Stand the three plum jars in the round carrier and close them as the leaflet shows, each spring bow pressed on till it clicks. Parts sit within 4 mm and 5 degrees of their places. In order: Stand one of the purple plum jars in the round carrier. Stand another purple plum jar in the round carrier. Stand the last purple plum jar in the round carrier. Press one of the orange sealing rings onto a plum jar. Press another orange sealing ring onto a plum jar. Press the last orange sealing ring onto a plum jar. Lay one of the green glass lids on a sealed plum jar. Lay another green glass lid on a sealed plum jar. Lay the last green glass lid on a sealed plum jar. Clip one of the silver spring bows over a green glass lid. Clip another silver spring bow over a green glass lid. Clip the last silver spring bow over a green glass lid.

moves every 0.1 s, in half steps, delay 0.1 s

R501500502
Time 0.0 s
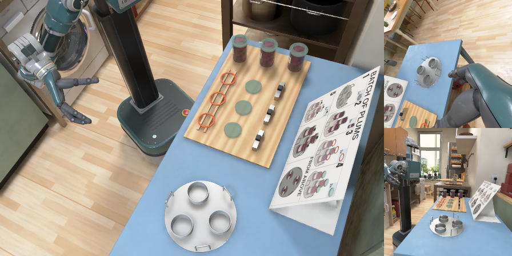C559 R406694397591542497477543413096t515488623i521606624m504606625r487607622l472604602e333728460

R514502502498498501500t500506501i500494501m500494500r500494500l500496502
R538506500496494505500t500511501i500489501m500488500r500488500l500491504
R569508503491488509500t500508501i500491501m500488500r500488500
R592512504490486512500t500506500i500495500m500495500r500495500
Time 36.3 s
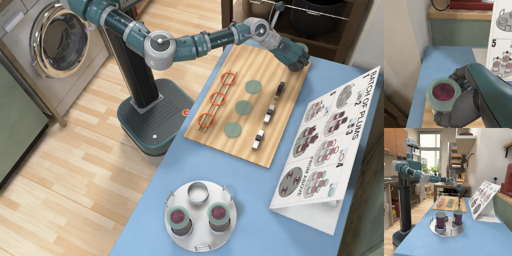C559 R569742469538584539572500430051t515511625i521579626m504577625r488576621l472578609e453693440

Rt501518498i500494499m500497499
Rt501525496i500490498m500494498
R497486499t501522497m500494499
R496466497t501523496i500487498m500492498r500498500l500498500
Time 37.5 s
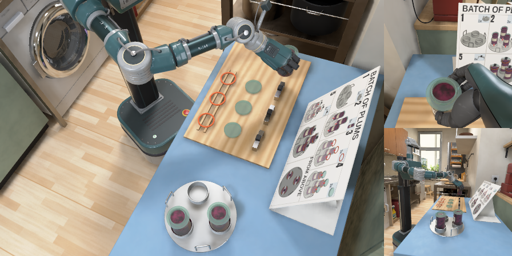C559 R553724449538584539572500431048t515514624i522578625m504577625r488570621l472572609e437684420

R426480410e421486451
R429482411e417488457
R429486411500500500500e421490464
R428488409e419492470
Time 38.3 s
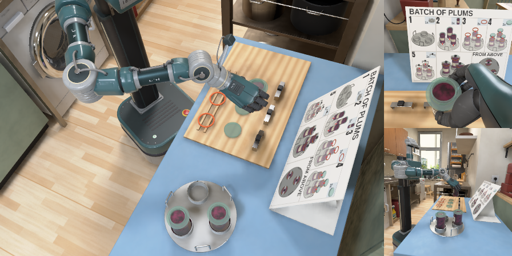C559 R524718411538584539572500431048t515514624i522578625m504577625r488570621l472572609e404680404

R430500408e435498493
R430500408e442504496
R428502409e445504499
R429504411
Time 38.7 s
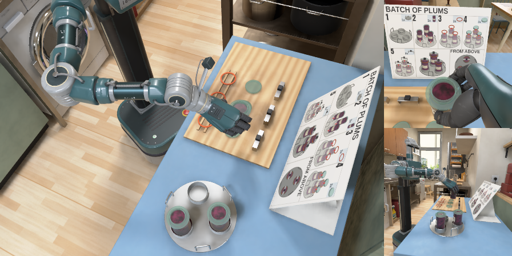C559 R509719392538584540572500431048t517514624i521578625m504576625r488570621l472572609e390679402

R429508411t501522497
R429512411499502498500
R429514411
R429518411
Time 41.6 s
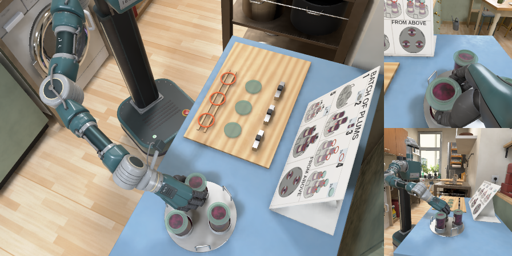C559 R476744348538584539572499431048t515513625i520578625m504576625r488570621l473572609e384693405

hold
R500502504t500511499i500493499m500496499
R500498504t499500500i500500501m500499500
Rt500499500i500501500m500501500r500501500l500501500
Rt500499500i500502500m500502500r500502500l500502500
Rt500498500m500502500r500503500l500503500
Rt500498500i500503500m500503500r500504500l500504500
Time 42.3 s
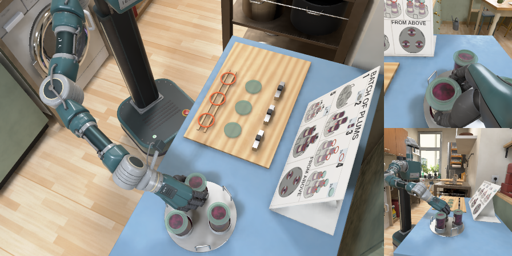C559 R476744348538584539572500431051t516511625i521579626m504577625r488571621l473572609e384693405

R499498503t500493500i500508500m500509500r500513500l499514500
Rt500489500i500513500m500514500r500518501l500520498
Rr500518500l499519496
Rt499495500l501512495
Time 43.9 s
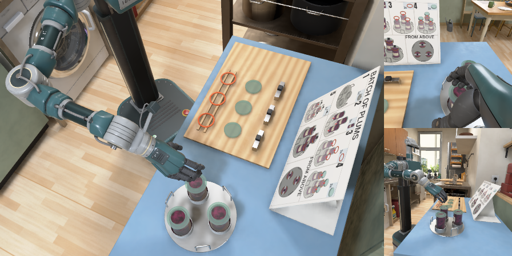C559 R473725366540585534565499424078t515500625i521594626m504593625r488594622l473592608e365681405

R495518613501510502500
R494530611501510502500
R498536609501512502500
R504546604501512502500
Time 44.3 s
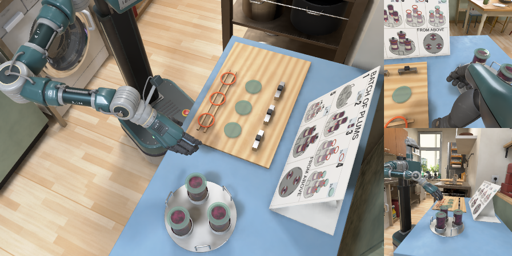C559 R472729388542585530559500419078t515500625i521594626m504593625r488594622l473591608e356680408

R512554597501512502500
R517564586499510503500
R523568571499510503500e534548500
R524562551499508503500e534542500
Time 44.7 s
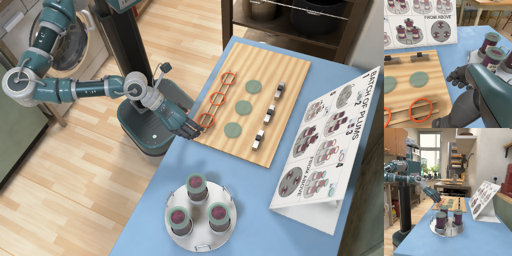C559 R475740406544586526552500415078t515500625i521594626m504593625r488594622l473591608e357688409

R521548532499506503500e530534500
R513528516e516520501
R504510507500502500500
hold
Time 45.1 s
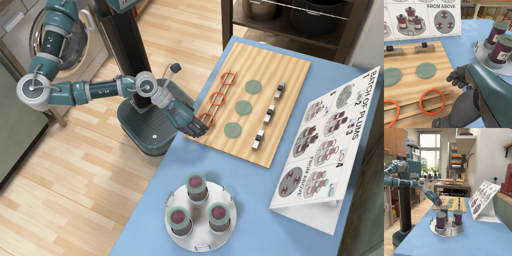C559 R478749411544587525549500413078t515500625i521594626m504593625r488594622l473591608e363695409

hold
R501500502
hold
hold
Rt500497500i499503500m500490499r500494500l499503499
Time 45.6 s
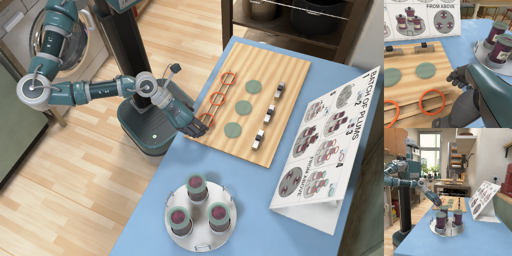C559 R478749411544586525548500413078t515500625i521594626m504593625r488594622l473591608e363695409

Rt500493499i497508499m501468485r500471493l501487502
Rt500490499i495510499m502453462r501451471l505458492
Rt501490498i496509498m502464454r502454454l507446468
Rm502483464r502475457l504463450
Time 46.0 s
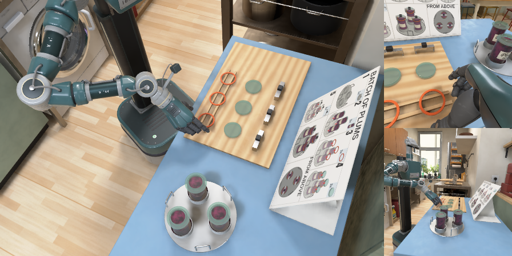C559 R478749411544586525549500413070t515492624i517603625m505552601r489554605l477562610e363695409

Rt500497499l500490460
Rt500499500l499502482
Rr500500498l501500496
Rr500500495l501500497
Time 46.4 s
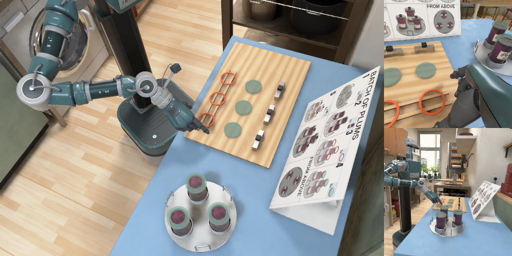C559 R478749411544586525549500413072t515487623i516606624m506544575r490540571l478539562e363695409

hold
Rt500501501i499494502
R502500504t500506502i499488502
R505504506t500512501i500485501
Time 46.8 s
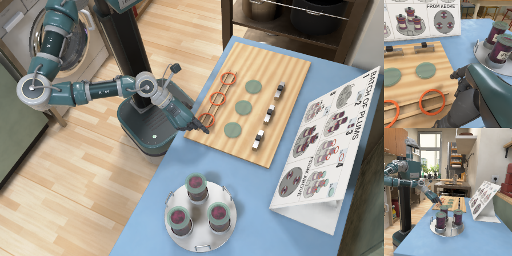C559 R478749411544586525549500413070t515488623i515603625m506544575r490540567l479539560e363695409

R508508507t500512501i500489500
R508508507t500511500i500497500
R507506505t499500500i500498500
R505506506t499500500i500499500
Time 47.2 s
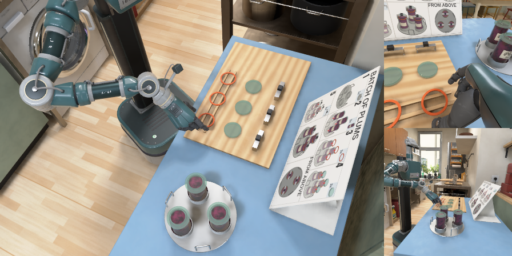C559 R480750412544586525549500413051t515501625i515590625m506544575r490540567l479539560e365696409

R508506507t500501500i500499500
R508508507i500501500m500500499r500501499l500500499
R508508507m500500498r500501498
R505508506t500501500l500500499
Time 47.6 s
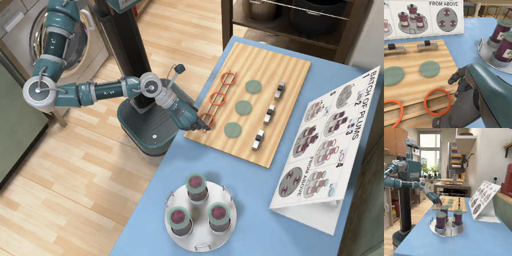C559 R481752413544586525549500413049t515503625i515590626m506544574r490540566l479539559e366698409

R506506508t500501500l500500499
R508506507
R508508507t500499500m500500502r500500501l500500501
R505508506t500500499i500499500m500500501
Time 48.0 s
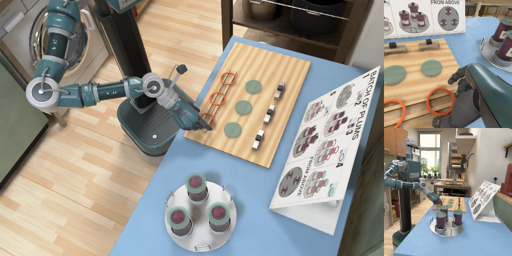C559 R482753414544586525549500413048t515503625i515590625m506544573r490541565l479539558e368699409

R505510504t500501500r500500501
R504510503t500501500m500500499r500500499l500500499
R502510504i500501500m500500501r500500501l501500500
R502510504i500501500
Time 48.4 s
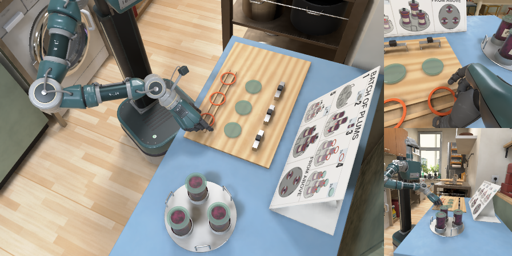C559 R483756414544586525549500413047t515504624i515589625m506544573r490540565l478539559e369701410

R502510504r500500501l500500501
R502510504
R499500503
hold
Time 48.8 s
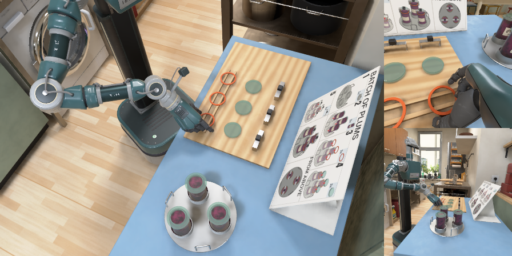C559 R484757414544586525549500413048t515504624i515590626m506544575r490540566l479539560e369701410

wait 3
Rt499500500
Ri499499500
R501498506
R500496509
R500496509499498498500
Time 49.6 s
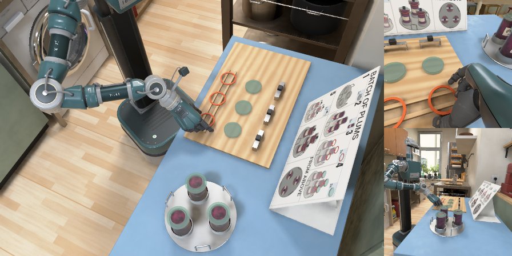C559 R484757415544586525549500413048t515504625i514590625m506544575r490540566l478539560e369701410

hold
hold
Ri501501500
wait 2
R501500502
R500500500
hold
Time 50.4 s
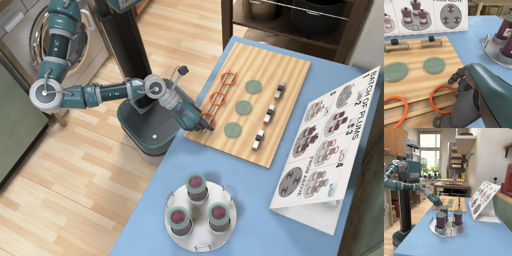C559 R484756415544586525549500413048t514504625i515590626m506544575r490540566l478539560e369702410

hold
hold
Rt501504500i500495500
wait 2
Rt500504500i500496500
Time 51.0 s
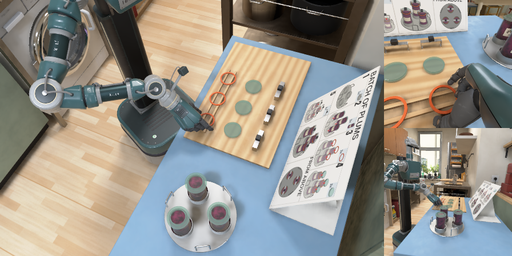C559 R483756415544586525549500413045t515505625i515588626m506544575r490540566l478539560e369702410

Rt500504500
Rt500499500i499500500
Rt500501500i500499500m500500499r500500499l501500499
Rm500500498
Rt500501500i500498500r500500498
Rm500500501r500500501l500500501
R501490502500502500500t500501500m500500501r500500501
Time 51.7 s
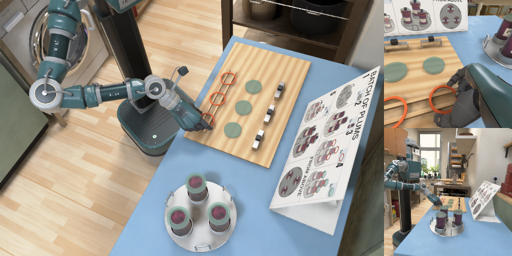C559 R483756415544586525549500413038t515510625i515583626m506544573r490540565l479539559e369702410

R500472500500504500500r499500500l500500499
R496452488500508500500m500500499r500500499l500500499
R490436467500516500500i500499500r500500498
R485428445498522501500m500500498
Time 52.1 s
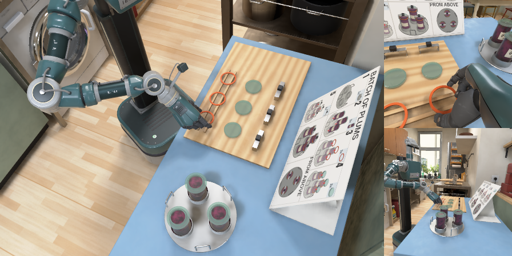C559 R483750413545586523546500411038t515510625i515582626m506544574r490540565l479539559e368700410

R482434426499526503500e487460489
R479442416500526500500
R478448410500528500500t500501500i500499500
R477452408500528500500l500500499
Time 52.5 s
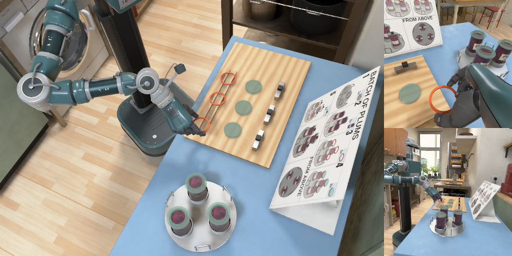C559 R479737397549586515529500404038t515510625i515582626m506544572r490540564l479539559e366693408

R476458406500526500500
R475462405500526500500i500499500
R477466404500526500500t500501500e502482495
R476468402498528501500e505480493
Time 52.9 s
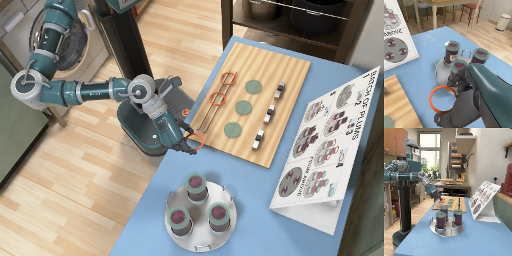C559 R475730380550586507513500401037t515510624i515582626m506544572r490540564l478539558e364689407

R476472402498528501500i500499500e508484494
R476476402498528501500e515490494
R475480400499526498500t500501500e521494493
R475486400500526500500e528496492
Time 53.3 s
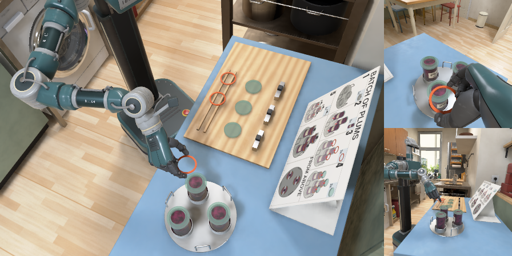C559 R470724356550586496491500400037t515511624i515581626m506544572r490540564l478539558e366685406

R474490398498528501500i500499500e532496492
R478498401498528501500e539500493
R478514406497526499500t500501500e542506494
R481526424497522499500e540508495
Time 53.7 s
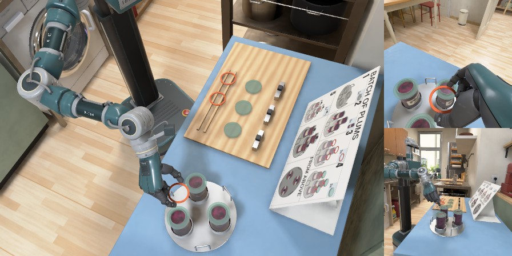C559 R465723334548586487473501404036t515511624i515581626m506544572r490540564l478539558e372684404

R487536453498518501500i500499500
R494532480498512501500
R500518496
hold
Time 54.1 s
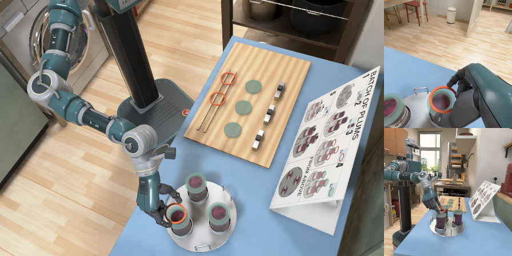C559 R462730325547586481463500407036t515511624i515581626m506544572r490540564l478539558e378686404

R499498503500502500500
hold
hold
R504504503l501500501
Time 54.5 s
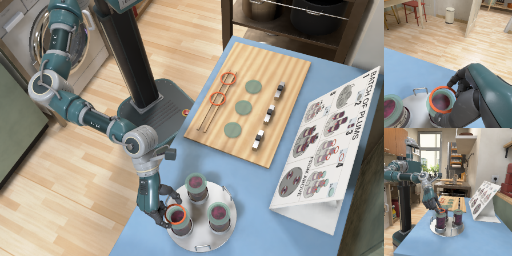C559 R462730325547586481462500408036t515511624i515581626m506544572r490540564l478539558e379687404

R505510502m500500501
R505516502
R503518501
R501514502
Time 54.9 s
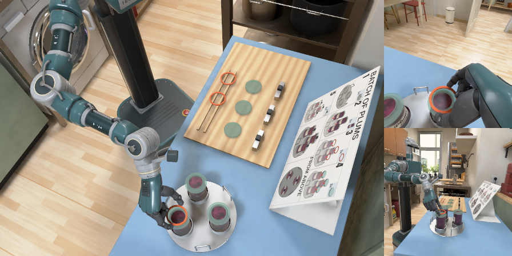C559 R463732324547586481462500408036t515511624i515581626m506544573r490540564l479539558e380688404

R502510504
hold
hold
hold
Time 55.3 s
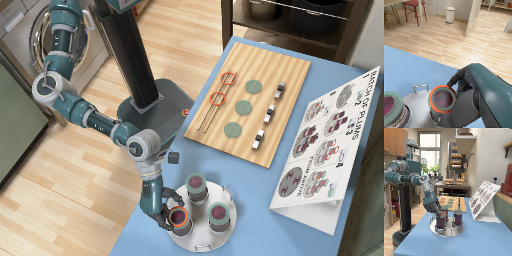C559 R463735324547586481462500408036t515511624i515581626m506544573r490540564l479539559e380689404

Ri500499500
Rt500501500i500499500
Rt500499500i500501500
Rt500498500i500502500
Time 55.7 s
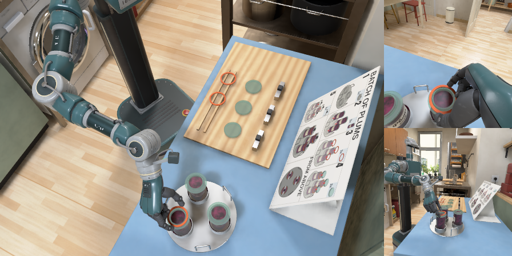C559 R463735324547586481462500408037t515511624i515582626m506544573r490540564l479539559e380689404

Rt500497500i500503500
Rt500497500i500503500
Rt500497500i500504500
R499498503i500504500
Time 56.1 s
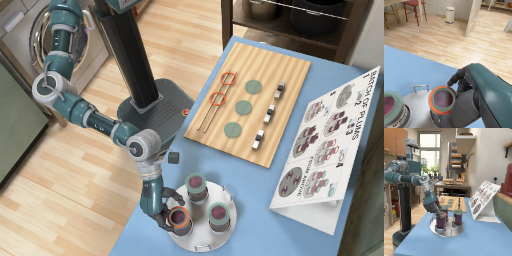C559 R463735324546586481462500408042t515508624i515585626m506544573r490540564l479539559e381689404

Rm500500501r500500501
Rt500499500i500501500l500500501
Rr500500501
Rr500500501
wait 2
R501476506500498500500t500498500i500502500
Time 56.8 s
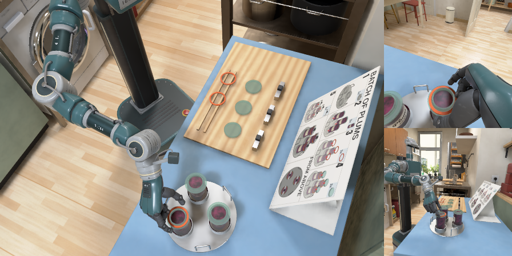C559 R463735324547586481462500408045t515506624i515588626m506544574r490540566l479539559e380689404

R503454514500494500500
R507442544499486498500
R512450575500480500500
R516466600500478500500e454488503
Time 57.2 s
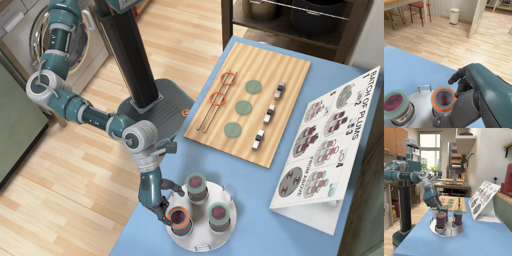C559 R464728328548586483466500406048t515504625i515590626m506544574r490540566l479539559e377687404

R520482609500476500500e458494506
R522494612500476500500e465500507
R522500612500474500500e468502508
R522506612501474502500e474502507
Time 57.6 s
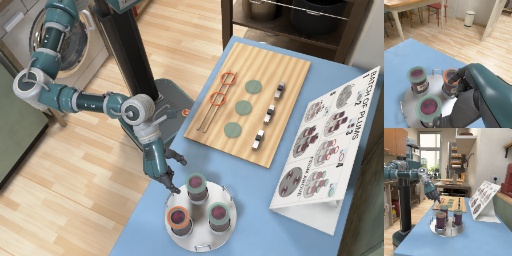C559 R468723351550586491483499401048t515504625i515590626m506544574r490540566l479539559e368685405

R520510613503476501500e480504506
R523514614502476499500e485508506
R525516613500474500500
R524518611500474500500
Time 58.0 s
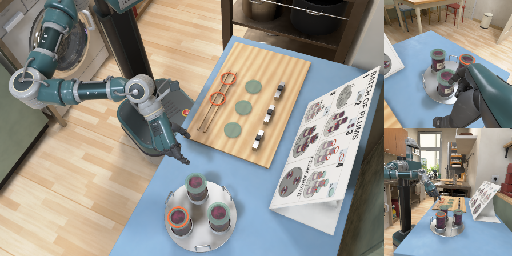C559 R472725374551586500500500400048t515504625i515590626m506544574r490540566l479539559e364686406

R523520610501476502500
R525524609503476501500
R527526608500476500500e516516501
R527528608500476500500
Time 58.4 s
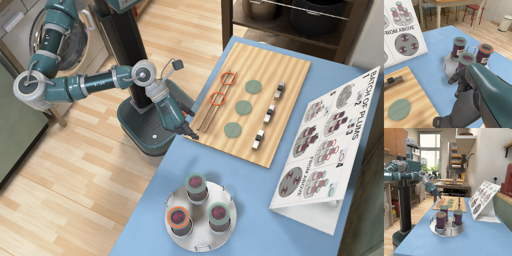C559 R477729396550586509517500402048t515504625i515590626m506544574r490540566l479539559e365690407

R526530606500476500500
R527536605502474499500
R530540602500474500500
R532546596500476500500e539534507
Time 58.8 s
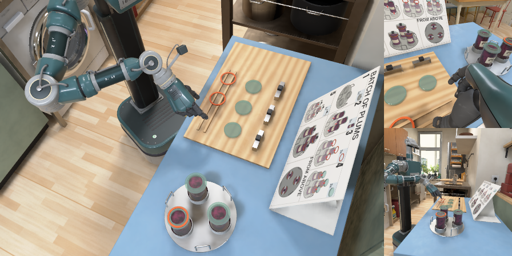C559 R482735415548586516532500405048t515504625i515590626m506544574r490540566l479539559e370695407

R533548586500478500500
R529546564500482500500
R521540541500488500500
R512522519500494500500
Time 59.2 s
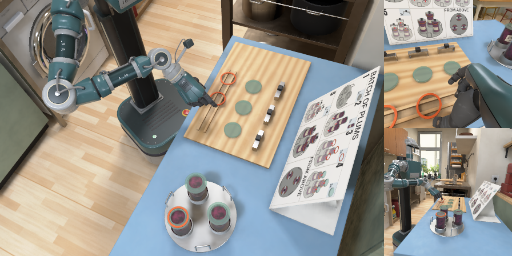C559 R489746433545586524547500412048t515504625i515590626m506544574r490540566l479539559e378702409

R505508506
hold
hold
R506508508500498500500
R512520514
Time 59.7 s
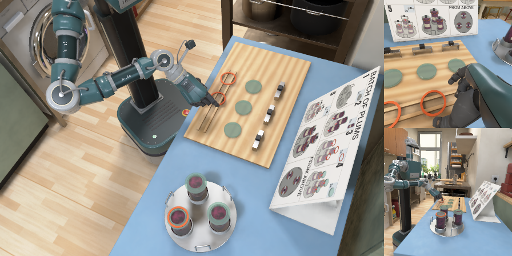C559 R490748434544586525548500412048t515504625i515590626m506544574r490540566l479539559e380704410

R518532518
R519534515
R517530511e517514507
R512522510
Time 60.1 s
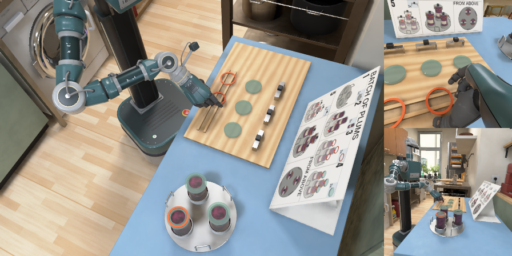C559 R493753437544586525549500413048t515504625i515590626m506544574r490540566l479539559e383708411

R507510505
hold
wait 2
Rt500504500i500496500
hold
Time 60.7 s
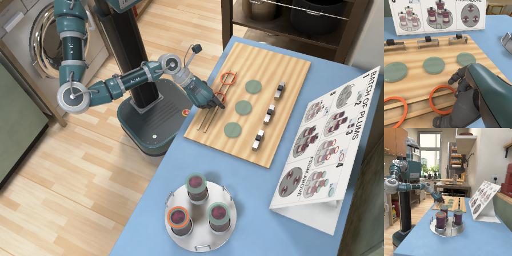C559 R494756437544586525549500413048t515504625i515590626m506544574r490540566l479539559e385709412

hold
Rt500504500i500496500
Rt500504500i500496500
hold
Rt501500500i500499500
Rt500501500m500500499r500500499l500500499
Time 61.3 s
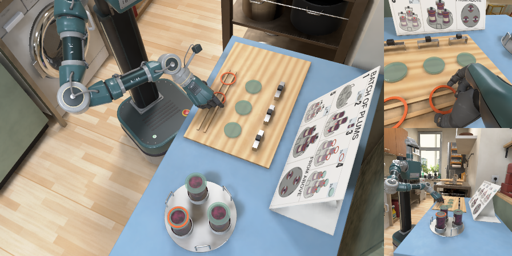C559 R494756437544586525549500413038t515510625i515583626m506544574r490540566l479539559e385709412

hold
Rt500501500
R498488501i500499500r500500499
R499470498500504500500
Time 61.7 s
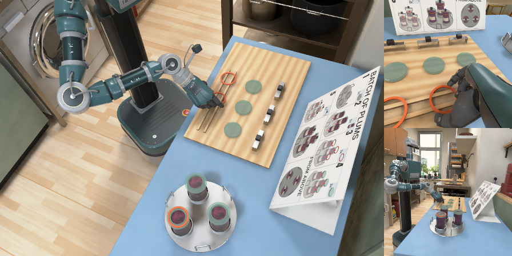C559 R494756437544586525549500413038t515510624i515583626m506544573r490540565l479539559e385709412

R500448482500508500500m500500499
R499434455500514500500
R497432429500518500500e489456479
R497438411500520500500e484452479
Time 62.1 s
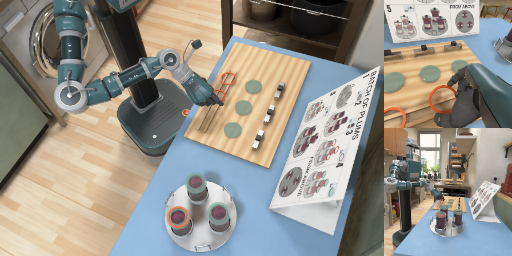C559 R494747433546586523545500410038t515510625i515583626m506544572r490540564l479539559e385706410

R497446403500520500500t500501500e482458482
R495452399498520501500e484464486
R495456399498520501500e487468489
R496460396499520498500e491470491
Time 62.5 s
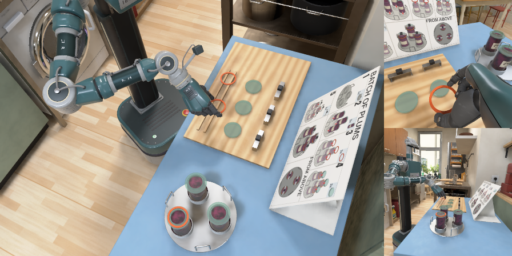C559 R494737416548586517533501406038t515510625i515583626m506544572r490540564l479539559e382697407

R498464395499520498500
R497468394498522501500
R495470395498522501500
R497474394500520500500
